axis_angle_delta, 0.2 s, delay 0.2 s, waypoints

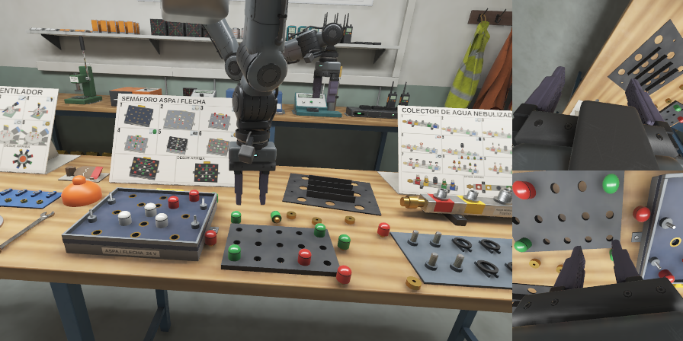R 62 -460 111, 1 0 -100, -97 23 -1, 41. L 461 -51 271, 0 0 -100, 0 -100 0, 94. Base. Camera -104 -979 399, 30 88 -38, 95 -30 4

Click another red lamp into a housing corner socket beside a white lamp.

right position: 4.8 -7.8 0.0; rotation: 0.00 0.11 -0.99 1.7
left position: 0.0 0.0 0.0
base: 0.0 0.0 0.0
